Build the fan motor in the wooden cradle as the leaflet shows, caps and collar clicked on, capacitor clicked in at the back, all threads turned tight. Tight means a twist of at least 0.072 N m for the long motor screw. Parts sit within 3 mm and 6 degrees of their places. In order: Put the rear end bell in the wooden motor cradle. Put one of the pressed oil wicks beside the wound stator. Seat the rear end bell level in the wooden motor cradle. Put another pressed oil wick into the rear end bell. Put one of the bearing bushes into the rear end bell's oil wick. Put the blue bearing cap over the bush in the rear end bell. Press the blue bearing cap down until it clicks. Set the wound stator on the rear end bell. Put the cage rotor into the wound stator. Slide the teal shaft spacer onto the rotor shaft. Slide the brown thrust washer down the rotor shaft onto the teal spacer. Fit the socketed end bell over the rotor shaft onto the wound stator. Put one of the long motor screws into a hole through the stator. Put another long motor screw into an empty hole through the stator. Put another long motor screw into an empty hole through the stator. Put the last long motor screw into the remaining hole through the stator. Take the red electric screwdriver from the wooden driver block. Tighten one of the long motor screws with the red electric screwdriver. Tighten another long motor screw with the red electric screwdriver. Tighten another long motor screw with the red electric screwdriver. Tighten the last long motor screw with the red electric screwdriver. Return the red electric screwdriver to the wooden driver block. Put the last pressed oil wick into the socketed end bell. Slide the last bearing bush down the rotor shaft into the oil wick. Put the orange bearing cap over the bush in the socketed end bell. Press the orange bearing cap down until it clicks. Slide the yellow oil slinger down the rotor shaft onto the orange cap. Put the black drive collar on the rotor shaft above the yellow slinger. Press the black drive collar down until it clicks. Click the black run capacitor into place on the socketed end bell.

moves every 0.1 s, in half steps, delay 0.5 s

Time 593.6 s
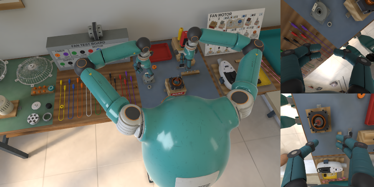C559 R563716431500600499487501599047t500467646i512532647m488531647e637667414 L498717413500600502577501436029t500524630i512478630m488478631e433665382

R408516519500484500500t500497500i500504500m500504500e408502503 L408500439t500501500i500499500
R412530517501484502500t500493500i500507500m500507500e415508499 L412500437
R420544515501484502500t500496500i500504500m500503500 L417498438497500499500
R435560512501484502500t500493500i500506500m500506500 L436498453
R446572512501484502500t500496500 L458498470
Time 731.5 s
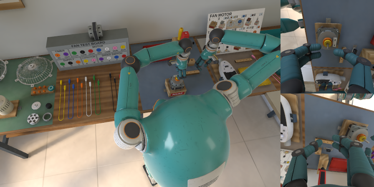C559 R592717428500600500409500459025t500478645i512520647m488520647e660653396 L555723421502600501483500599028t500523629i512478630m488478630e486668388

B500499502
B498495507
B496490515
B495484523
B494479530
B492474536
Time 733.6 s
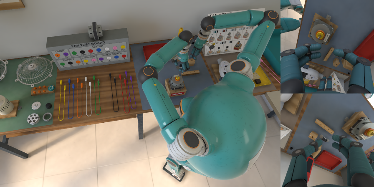C559 R585717452500600500436500424025t500478645i512520647m488520647e660653450 L554719429502600502442500582028t500523629i512478630m488478630e506665370

hold
hold
hold
hold
hold
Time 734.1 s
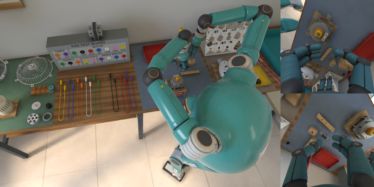C559 R582717456500600500442500418025t500478645i512520647m488520647e656653462 L553719430502600502436500577028t500523629i512478630m488478630e511665367

hold
hold
R502484503 L484500489
R506468513500506500500 L466500476
R515458535500528500500 L439498458
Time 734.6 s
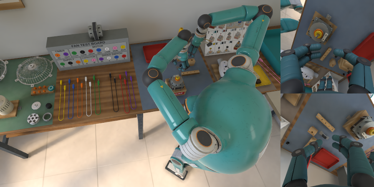C559 R582717456500600500442500419025t500478645i512520647m488520647e656653462 L553719430502600502436500577028t500523629i512478630m488478630e511665367

R527460559501550502500 L419498442
R536476577501562502500 L410498434
R538494585500564500500 L410498431
R540504588500566500500 L412498430498500501500
R540508588503566501500 L413498427
R539514589503566501500 L415498423
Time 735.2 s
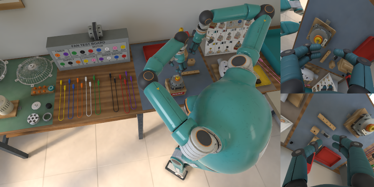C559 R584711459499600500435500424025t500478645i512520647m488520647e658651460 L546719425502600502436500577028t500523629i512478630m488478630e504665362

R534522585503564501500 L420496420
R528536584503564501500 L424498415
R522546581502564499500 L427498413498500501500
R517556577502566499500 L434498409
R512562573503566501500 L439498406
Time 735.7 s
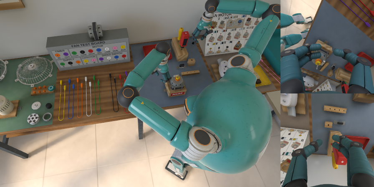C559 R594709481499600501404499473025t500478645i512520647m488520647e665647454 L522719406501600502436500577028t500523629i512478630m488478630e484666341

R508568566504564500500 L446498402
R505572561503564498500 L451498398498500501500
R503576557502564499500 L456498398
R499578555502564499500 L462498397e517482383
R497582552503564498500 L466498392
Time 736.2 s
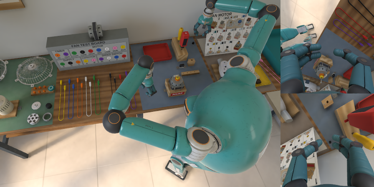C559 R602719503500600503406499533025t500478645i512520647m488520647e661650458 L502718383501600502436499577028t500523629i512478630m488478630e473666314

R493578546503558498500e455548526 L469498390
R494558536502536499500 L472496390
R496540524503514501500 L476498390
R499524510 L481500389
R499506503500500500500 L481498397
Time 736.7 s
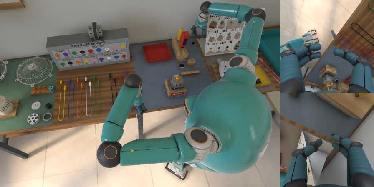C559 R603739520503600504441499581025t500478645i512520647m488520647e653662467 L489717355500600501436499577028t500523629i512478630m488478630e473664282

R500498500500500500500 L485498420
R500500500 L491500447
L496500474
L497500492
hold
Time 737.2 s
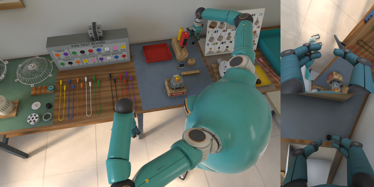C559 R602753528505600504467498594025t500478645i512520647m488520647e644672471 L482717326500600501436500577028t500523629i512478630m488478630e488657251

hold
R509508506
R516520511
R512536509t500504499i500497499m500497499
R505544504t500503500i500497500m500497500
R501538502t500503499i500498499m500498499
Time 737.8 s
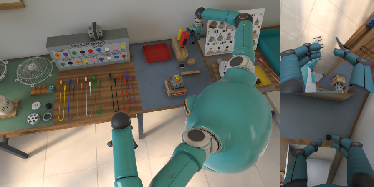C559 R602753528505600504467498594025t500478645i512520647m488520647e644672471 L480717313500600500436500577028t500523629i512478630m488478630e499652241

R500526500t500501500i500499500m500499500
R500514500t500502500i500498500m500498500
Rt500499501i500501501m500501501
Rt500502500i500498500m500498500
Rt500504499i500497499m500497499
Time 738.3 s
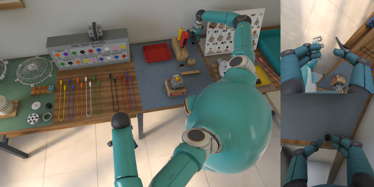C559 R605760530505600504467498594021t500481645i512519646m488519646e643675472 L480717313500600500436500577028t500523629i512478630m488478630e499652241

hold
hold
Ri500498500m500498500
hold
hold
R500500500t500502500
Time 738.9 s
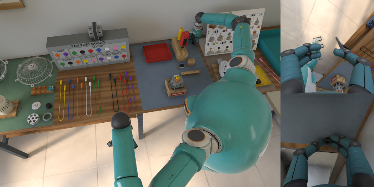C559 R605763530505600504467498594016t500483645i512517646m488517646e642677472 L480717313500600500436500577028t500523629i512478630m488478630e499652241

Ri500498500m500499500
hold
Rm500498500
R500500500t500502499i500497499
hold
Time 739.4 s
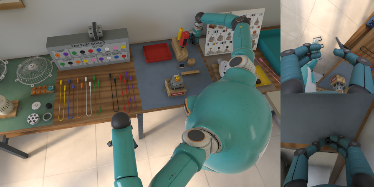C559 R605763530505600504467498594012t500485644i512515646m488514646e642677472 L480717313500600500436500577028t500523629i512478630m488478630e499652241

hold
R500486500
R499466498
R498440489
R498418478
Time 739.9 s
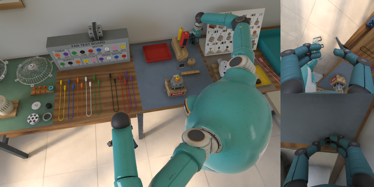C559 R605763530505600504467498594011t500486645i512515646m488513646e643677472 L480717313500600500436500577028t500523629i512478630m488478630e499652241

R498404466500498500500
R496400455
R493402450500496500500
R489404448
R482408445498496501500
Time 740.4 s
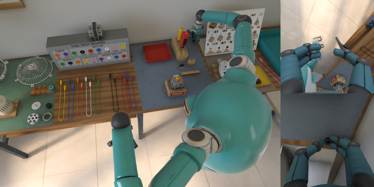C559 R605756529505600504467498594010t500486644i512514646m488513646e645673471 L480717313500600500436500577028t500523629i512478630m488478630e499652241

R479410440
R475414438497496499500
R471418434499496498500
R463426429500496500500
R458434425
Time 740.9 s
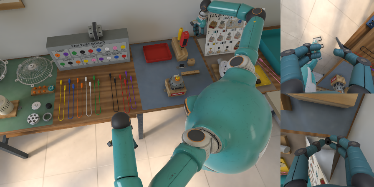C559 R603730517505600505465497593010t500486644i512514646m488513646e654659465 L480717313500600500436500577028t500523629i512478630m488478630e499652241

R455444420497496499500
R450450416497496499500
R446458413
R446462413500496500500e459508521
R447466411
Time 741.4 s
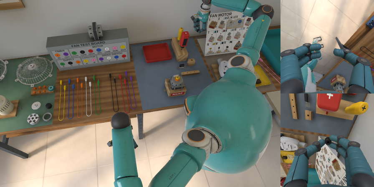C559 R596710502505600505462497592010t500486644i512514646m488513646e658652461 L480717313500600500436500577028t500523629i512478630m488478630e499652241

R450466408497496499500
R454466406
R455466405498496501500
R459468403e426488513
R461470402500498500500e427468503
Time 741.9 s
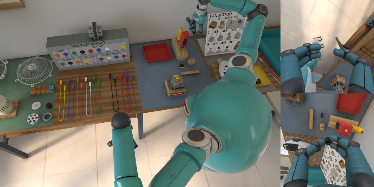C559 R582695478504600505459497591010t500486644i512514646m488513646e651654465 L480717313500600500436500577028t500523629i512478630m488478630e499652241

R461480399499496498500e425462497
R464500400e422474496
R467526405498498501500
R472552416498496501500
R479574435
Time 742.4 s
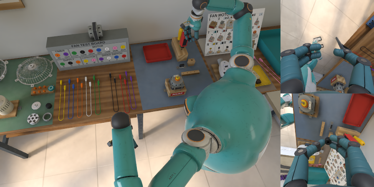C559 R569686453504600505456497590010t500486644i512514646m488513646e633654470 L480717313500600500436500577028t500523629i512478630m488478630e499652241

R486594455
R490602473498498501500
R494602483498496501500
R496578490
R498550497
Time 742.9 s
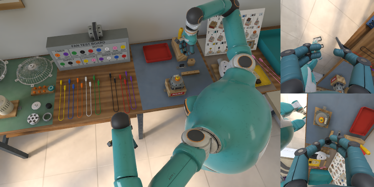C559 R560687429504600506453497588010t500486644i512514646m488513646e612649470 L480717313500600500436500577028t500523629i512478630m488478630e499652241

R499524498
R502508499
hold
hold
R498508501503500501500
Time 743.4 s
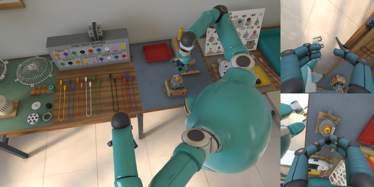C559 R557713420504600505451498587010t500486644i512514646m488513646e604660471 L480717313500600500436500577028t500523629i512478630m488478630e499652241

R497516502506500501500
R497524499506500501500
R497528499506500501500
R500532500t500502500
R500530500
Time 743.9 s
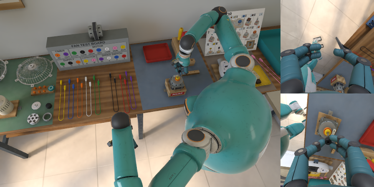C559 R557717419504600505451498587010t500486644i512514646m488513646e604662472 L480717313500600500436500577028t500523629i512478630m488478630e499652241

R500522500
R500514500t500503499m500498499
Ri500497499
R500502500
Ri500497500m500499500
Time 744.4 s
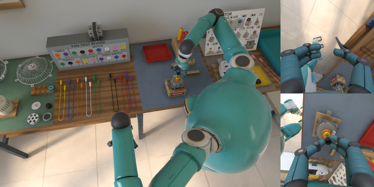C559 R556723419503600509451493587010t500486644i512514646m488513646e601665472 L480717313500600500436500577028t500523629i512478630m488478630e499652241

Rt500502500i500498500
Rt500501500
Ri500499500m500499500
Rt500499500i500501500m500501500
Rt500498500i500502500m500502500
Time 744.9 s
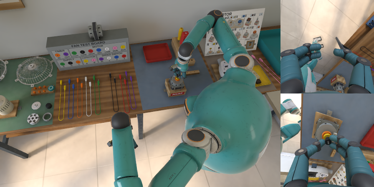C559 R556727419503600509451493587010t500486645i512514646m488513646e601667472 L480717313500600500436500577028t500523629i512478630m488478630e499652241

Rt500496499i500504499m500504499
hold
Rt500497500i500502500m500503500
Rt500498501i500501501m500503501
Rt500497501i500502501m500503501
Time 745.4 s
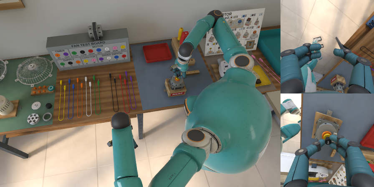C559 R556727419503600509451493587011t500486645i512514647m488513646e601667472 L480717313500600500436500577028t500523629i512478630m488478630e499652241

R500496500498500501500
R500492500495500503500t500496500i500504500m500504500
R501484502491500505500
R502480499489500505500t500496500i500504500m500504500
R502484496t500496500i500504500m500504500
R505494492497500502500t500496500i500504500m500504500
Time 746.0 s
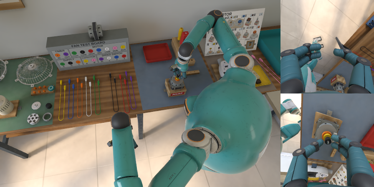C559 R556727419503600509451493587020t500481645i512518647m488518646e601667472 L480717313500600500436500577028t500523629i512478630m488478630e499652241

R505498490t500495500i500505500m500505500
R509500488
R508500486t500495500i500505500m500505500
R508500486m500504500
R507500489t500495500i500505500m500505500
